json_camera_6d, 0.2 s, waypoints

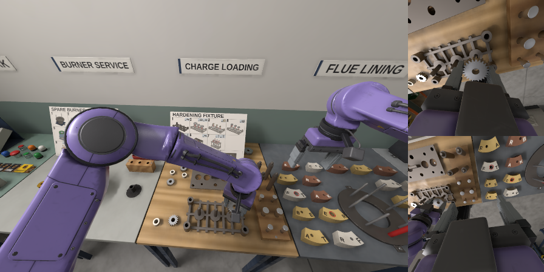R 336 87 435, 0 78 63, 100 4 -5, 94. L 117 268 515, 0 77 64, 86 33 -40, 55. Base. Camera 1485, 0 -78 -63
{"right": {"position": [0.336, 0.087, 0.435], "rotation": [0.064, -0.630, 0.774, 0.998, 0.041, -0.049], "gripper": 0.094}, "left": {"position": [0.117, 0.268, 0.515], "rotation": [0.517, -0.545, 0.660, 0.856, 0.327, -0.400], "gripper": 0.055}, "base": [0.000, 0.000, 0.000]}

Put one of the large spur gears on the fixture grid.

{"right": {"position": [0.336, 0.087, 0.435], "rotation": [0.064, -0.631, 0.773, 0.998, 0.041, -0.049], "gripper": 0.094}, "left": {"position": [0.116, 0.282, 0.526], "rotation": [0.517, -0.545, 0.660, 0.856, 0.327, -0.400], "gripper": 0.045}, "base": [0.000, 0.000, 0.000]}
